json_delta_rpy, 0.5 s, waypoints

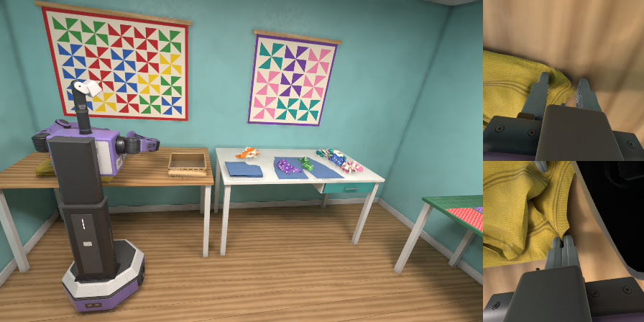R 583 -22 21, -6 40 -91, 100 2 -5, 4. L 597 99 15, -5 0 -100, 100 1 -5, 41. Base. Camera -1407 -675 881, 90 -17 -39, -15 -98 9

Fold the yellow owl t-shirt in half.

{"right": {"position": {"x": 0.6, "y": 0.1, "z": -0.6}, "rotation": {"roll": 0.0, "pitch": 0.1, "yaw": 0.0}, "grip": 0.07}, "left": {"position": {"x": -3.4, "y": -0.3, "z": -4.1}, "rotation": {"roll": -0.1, "pitch": 0.4, "yaw": 0.0}, "grip": 0.34}, "base": {"forward": 0.1, "left": 0.0, "turn_left": 0.0}}
